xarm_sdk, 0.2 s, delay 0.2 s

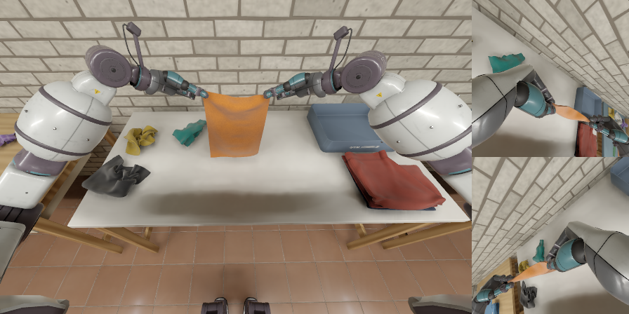R 679 -113 1171, 0 95 -30, 79 -19 -59, 0, tips 16 51 154, 25 66 155, 9 55 82. L 678 111 1170, -4 -94 -35, -79 -18 59, 0, tips 19 -45 155, 25 -64 155, 9 -55 83. Base. Head 0 52. Camera 162 0 1484, 62 0 -79, 0 -100 0
right.set_servo_cartesian([678.8, -113.0, 1171.0, -117.5, -48.7, 21.2])
right.set_gripper_position(0)
right.move_thumb(15.9, 51.0, 153.9)
right.move_index(24.7, 66.2, 155.4)
right.move_middle(8.7, 54.6, 82.3)
left.set_servo_cartesian([678.0, 110.8, 1170.3, 120.6, -46.9, -25.8])
left.set_gripper_position(0)
left.move_thumb(18.5, -45.0, 154.6)
left.move_index(25.0, -64.4, 155.0)
left.move_middle(8.5, -55.3, 82.5)
base.move(0.0, 0.0, 0.0)
head.move(-0.1, 52.0)

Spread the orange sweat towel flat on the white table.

right.set_servo_cartesian([679.6, -113.0, 1169.9, -118.0, -49.4, 21.4])
right.move_thumb(21.8, 59.6, 151.6)
right.move_index(25.5, 58.5, 152.9)
right.move_middle(8.6, 54.5, 82.4)
left.set_servo_cartesian([678.7, 110.3, 1170.0, 121.2, -48.1, -25.8])
left.move_thumb(22.5, -56.3, 151.4)
left.move_index(26.5, -57.1, 153.0)
left.move_middle(8.6, -55.3, 81.8)
head.move(0.0, 52.0)
